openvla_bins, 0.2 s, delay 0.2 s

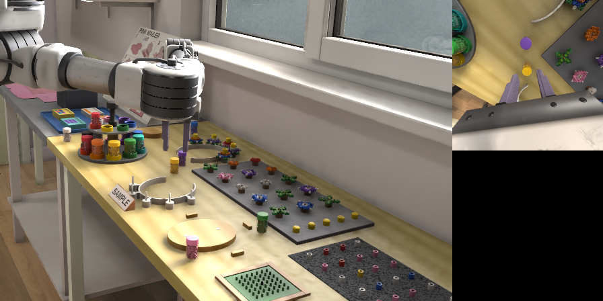R -122 -11 1368, -5 95 30, 100 7 -3, 36. Base. Camera 488, 5 -95 -31

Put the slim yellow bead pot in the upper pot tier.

128 129 128 128 128 128 84 128 128 128
